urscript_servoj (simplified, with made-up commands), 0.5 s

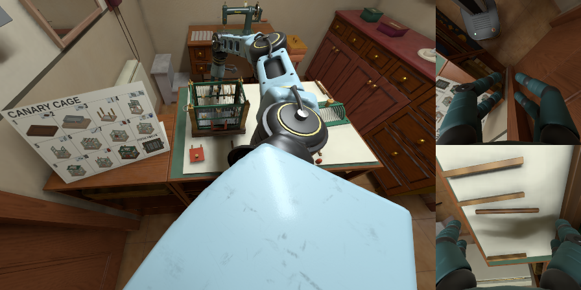R joints 93 69 -116 44 -65 71 31, 468 -632 64, 12 7 -99, -48 88 0, 112, tips 18 -80 123, 19 79 123, -19 79 123, -19 -80 123. L joints 127 60 -95 106 116 -110 -51, 404 259 351, 0 1 -100, 20 98 0, 21, tips 19 18 131, 19 -18 131, -19 -19 131, -19 18 131. Torso joints 732. Base. Head -58 57. Camera 90 -60 559, 29 -46 -84, -85 -53 0
right: servoj([1.6255, 1.2080, -2.0291, 0.7634, -1.1304, 1.2345, 0.5464])
right: rq_move(0)
right: set_thumb([0.018, -0.080, 0.123])
right: set_index([0.019, 0.079, 0.123])
right: set_middle([-0.019, 0.079, 0.123])
right: set_ring([-0.019, -0.080, 0.123])
left: servoj([2.2134, 1.0439, -1.6603, 1.8503, 2.0237, -1.9264, -0.8971])
left: rq_move(208)
left: set_thumb([0.019, 0.018, 0.131])
left: set_index([0.019, -0.018, 0.131])
left: set_middle([-0.019, -0.019, 0.131])
left: set_ring([-0.019, 0.018, 0.131])
set_torso([0.732])
set_base([0.000, 0.000, 0.0000])
set_head([-1.0067, 1.0001])

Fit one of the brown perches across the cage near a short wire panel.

right: servoj([1.5966, 1.2056, -2.0267, 0.7507, -1.1130, 1.2159, 0.5165])
left: set_thumb([0.019, 0.019, 0.130])
left: set_middle([-0.019, -0.018, 0.132])
set_base([0.000, 0.000, -0.0001])
